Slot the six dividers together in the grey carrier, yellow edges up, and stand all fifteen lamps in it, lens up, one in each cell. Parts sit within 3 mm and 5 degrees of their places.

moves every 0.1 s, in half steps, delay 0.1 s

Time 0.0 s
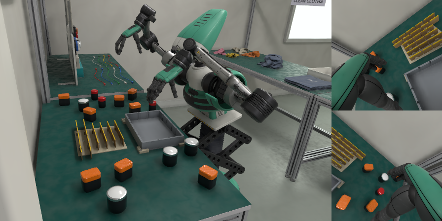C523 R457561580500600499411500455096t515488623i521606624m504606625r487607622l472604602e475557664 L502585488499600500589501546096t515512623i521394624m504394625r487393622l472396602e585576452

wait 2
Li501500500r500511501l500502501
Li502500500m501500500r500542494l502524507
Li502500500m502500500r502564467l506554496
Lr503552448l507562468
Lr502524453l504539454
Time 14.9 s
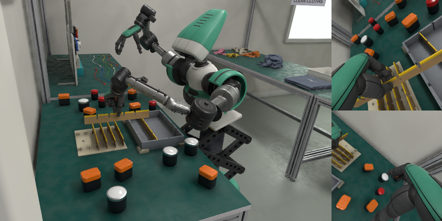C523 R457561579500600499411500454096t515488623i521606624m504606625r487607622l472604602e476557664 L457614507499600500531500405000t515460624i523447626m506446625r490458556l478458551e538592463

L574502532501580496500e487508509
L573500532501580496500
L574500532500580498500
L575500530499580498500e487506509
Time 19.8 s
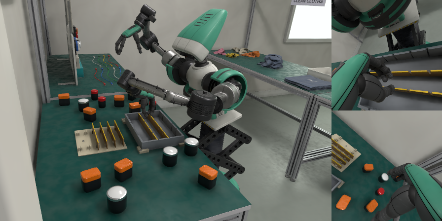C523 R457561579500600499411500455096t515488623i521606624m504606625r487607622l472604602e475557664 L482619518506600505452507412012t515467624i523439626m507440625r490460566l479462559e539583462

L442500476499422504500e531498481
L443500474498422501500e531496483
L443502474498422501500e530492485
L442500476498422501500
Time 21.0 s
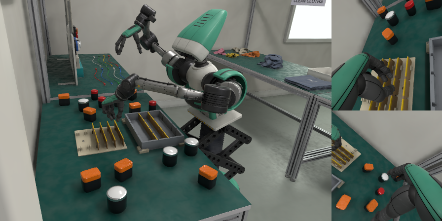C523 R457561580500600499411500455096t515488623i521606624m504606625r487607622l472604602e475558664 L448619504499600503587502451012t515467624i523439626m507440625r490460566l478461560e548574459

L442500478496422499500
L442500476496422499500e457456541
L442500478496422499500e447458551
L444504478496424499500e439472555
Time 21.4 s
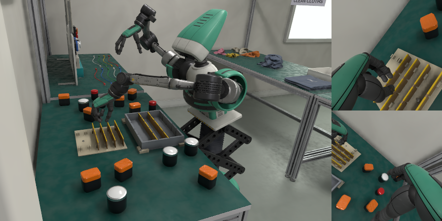C523 R457561579500600499411500455096t515488623i521606624m504606625r487607622l472604602e475557664 L435619498500600501600500509012t515467624i523439626m507440625r490460566l478461560e538564468

L457526483496444499500e448494543
L474544490498466500500e464504528
L491538496498484500500e483508512
hold
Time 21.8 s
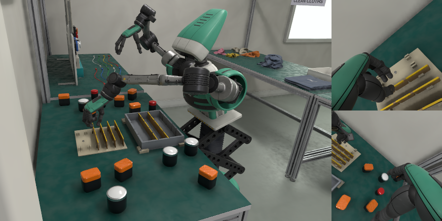C523 R457561580500600499411500455096t515488623i521606624m504606625r487607622l472604602e475557664 L429624496500600501593500537012t515467624i523439626m507440625r490460566l478461560e532564473

hold
L502498500
hold
hold
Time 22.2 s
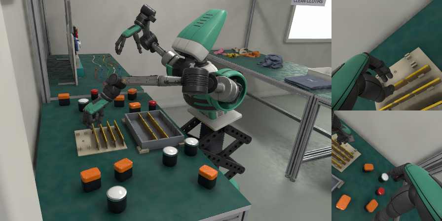C523 R457561580500600499411500455096t515488623i521606624m504606625r487607622l472604602e475557664 L429625496500600500593500538012t515467624i523439626m507440625r490460566l478461560e531564474

L500518500
L500534502
L500542502
L500534502t500498500i500504499m500502500
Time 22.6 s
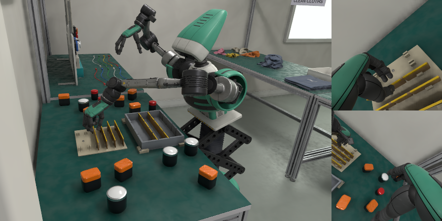C523 R457561579500600499411500455096t515488623i521606624m504606625r487607622l472604602e475557664 L429629496500600500593500538012t515467624i523439626m507440625r490460566l478461560e530566474

L502524500t500495500i500506499m500505500
L502514500i500506500
Lt500496500i500504500m500505500
L500500500t500496500i500504500m500505500
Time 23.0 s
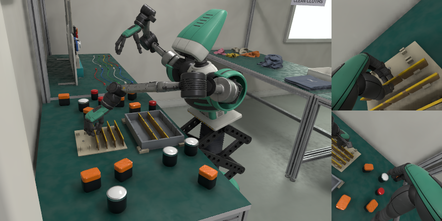C523 R457561579500600499411500455096t515488623i521606624m504606625r487607622l472604602e475557664 L429634496500600500593500538003t515463624i523445625m507444625r490460566l478461560e529568473

Lt499496500i500505500m500505500
Lt500498499i500501499m500501499
Lt500493497i499502498m499502498r500500498l501500498
Lt501488495i499504497m499503497r500500497
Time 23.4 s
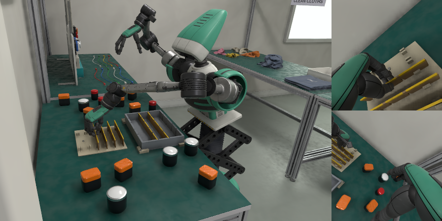C523 R457561579500600499411500455096t515488623i521606624m504606625r487607622l472604602e475557664 L429634496500600500593500538000t515462625i524447626m507447625r490460566l478461560e529568473

L500490500t501489496m499504498l501500497
L500478500r500500497
L500460500i499505498m500505498r500500497l500500498e505480503
L502450500l500500498e507476504
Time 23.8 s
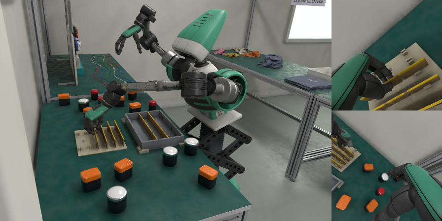C523 R457561579500600499411500455096t515488623i521606624m504606625r487607622l472604602e475558664 L429630496500600500593500538000t515460624i524447625m506446625r490460562l479461556e530566473

L500442500r500500497l500500498e507478504
L502440500e508482502
L507442506500506500500r500499497l500499498e513480499
L517446514500516500500e520476495
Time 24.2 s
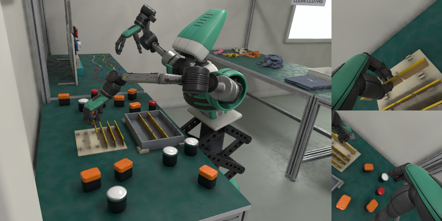C523 R457561580500600499411500455096t515488623i521606624m504606625r487607622l472604602e475557664 L429620496500600500593500537000t515460624i524447625m507446625r490460560l479460554e531563474

L542460537500536500500e537486476
L570482560500556500500r500499498l500499498e551502459
L583496572500568500500e556512454
L585498574502572500500e551514461
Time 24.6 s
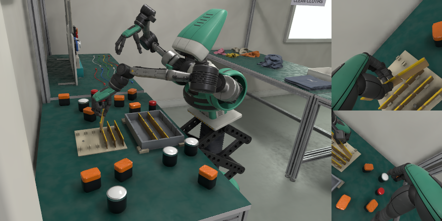C523 R457561580500600499411500455096t515488623i521606624m504606625r487607622l472604602e475557664 L439614505500600499600501510000t515460624i524447625m507446625r490459557l478459552e538561470

L583500576502572500500r500499499l500499499e545518466
L583498576502572500500
L584500576500572498500
L585500574500572498500
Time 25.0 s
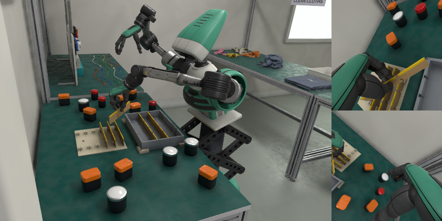C523 R457561579500600499411500455096t515488623i521606624m504606625r487607622l472604602e475557664 L455614520498600499592501461000t515460624i524447625m507446625r490458556l478458551e547564463

L585500574500572498500e513524487
L585502574502572499500e504522491
L585504574502572499500e492520498
L580510571502568499500
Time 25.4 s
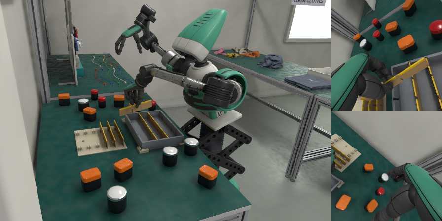C523 R457561579500600499411500454096t515488623i521606624m504606625r487607622l472604602e475557664 L472614534498600499563501422000t515460624i524447625m507446625r490458556l478458551e550568460

L556530551500548498500
L529548525500526498500
L510540509
hold
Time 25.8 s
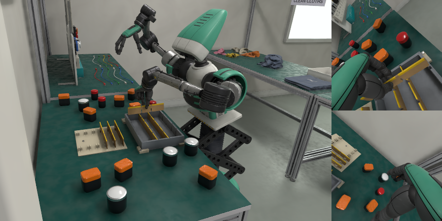C523 R457561580500600499411500455096t515488623i521606624m504606625r487607622l472604602e475557664 L482620543499600500538500407000t515460624i524447625m507446625r490458556l478458551e547573459

hold
Lt502491497m499505497r499499500
hold
L500502500503500503500
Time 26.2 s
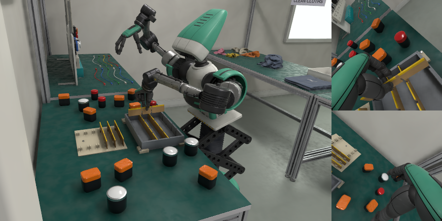C523 R457561580500600499411500455096t515488623i521606624m504606625r487607622l472604602e475557664 L482621543499600500538500407000t516460624i524447625m506447625r490458556l478458551e547574459

L500508500506498508500
L502512500506498510500
L502512500
L500510500
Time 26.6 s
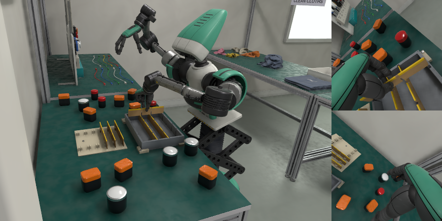C523 R457561579500600499411500454096t515488623i521606624m504606625r487607622l472604602e475557664 L482623543494600503539505408000t516460624i524447625m506447624r490457556l478458551e549576458

L500512500
L500514500
L502516500
L502512500e500500500
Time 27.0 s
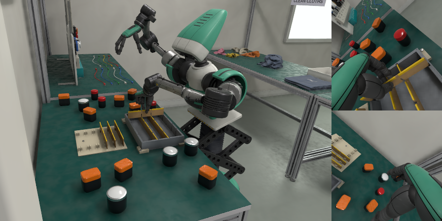C523 R457561579500600499411500455096t515488623i521606624m504606625r487607622l472604602e475557664 L482626543494600503539505408000t516460624i524447625m506447625r490457556l478458551e549578458

Le500494502
L500500500
hold
L500500500502500500500
